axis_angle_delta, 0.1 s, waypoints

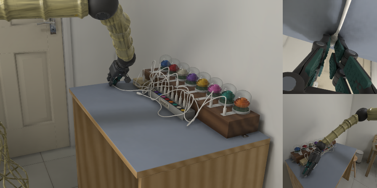R 694 260 30, -21 68 -70, -96 -29 0, 11. Base. Camera 457 -1414 591, 22 91 -35, 97 -23 1

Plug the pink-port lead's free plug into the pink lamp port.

position: -0.2 -1.0 3.0; rotation: -0.30 0.14 0.94 0.5; gripper: 0.0
